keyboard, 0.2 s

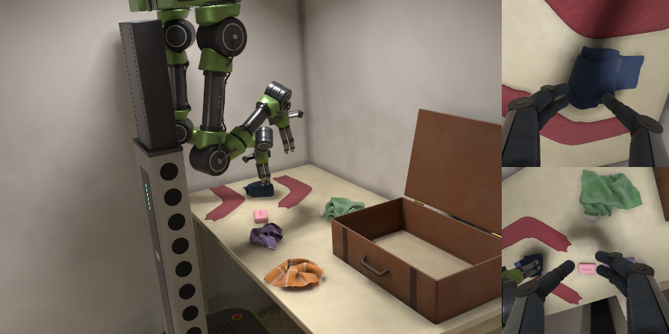R 90 524 1802, 15 98 8, 14 6 -99, 30, tips 0 -24 145, 12 23 146, -12 23 146. L -16 736 2063, -2 99 14, -26 -14 95, 48, tips 0 33 145, 12 -32 147, -12 -32 147. Base. Camera 815, -3 31 95, 100 9 0

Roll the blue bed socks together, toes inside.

L> d1 f15 i2 e3 j1
